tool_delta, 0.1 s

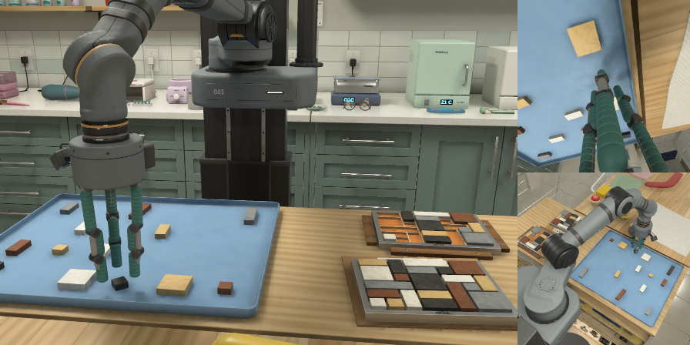R -215 365 695, -1 100 0, 32 0 -95, 38. Base. Camera 406, 0 30 95, 100 0 0

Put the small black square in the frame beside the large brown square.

R500500510500500499500 B500500500
